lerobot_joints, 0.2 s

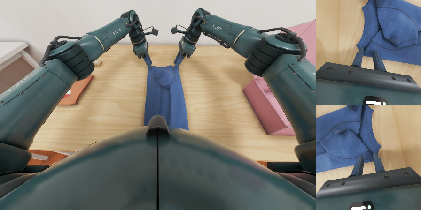R joints 89 15 -89 40 -72 82 -65, 628 -104 823, -3 35 -94, 100 0 -3, 29. L joints 85 4 -77 32 -85 85 -63, 629 45 816, -4 -34 -94, -100 -1 4, 29. Torso joints 253. Base. Head 0 55. Camera 101 0 1170, 57 0 -82, 0 -100 0
{"right_j1.pos": 88.8, "right_j2.pos": 14.6, "right_j3.pos": -89.4, "right_j4.pos": 40.2, "right_j5.pos": -71.6, "right_j6.pos": 82.3, "right_j7.pos": -65.3, "right_grip.pos": 26, "left_j1.pos": 84.8, "left_j2.pos": 4.0, "left_j3.pos": -76.5, "left_j4.pos": 31.5, "left_j5.pos": -85.4, "left_j6.pos": 85.5, "left_j7.pos": -62.8, "left_grip.pos": 26, "t1.pos": 252.9, "forward.pos": 0.0, "left.pos": 0.0, "turn_left.pos": 0.0, "pan.pos": 0.0, "tilt.pos": 55.0}

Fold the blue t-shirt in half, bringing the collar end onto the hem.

{"right_j1.pos": 87.7, "right_j2.pos": 14.8, "right_j3.pos": -89.6, "right_j4.pos": 40.6, "right_j5.pos": -71.9, "right_j6.pos": 81.1, "right_j7.pos": -65.5, "right_grip.pos": 26, "left_j1.pos": 83.7, "left_j2.pos": 3.7, "left_j3.pos": -76.7, "left_j4.pos": 30.9, "left_j5.pos": -85.6, "left_j6.pos": 84.4, "left_j7.pos": -63.5, "left_grip.pos": 26, "t1.pos": 253.0, "forward.pos": -0.1, "left.pos": 0.0, "turn_left.pos": 0.0, "pan.pos": 0.0, "tilt.pos": 55.0}
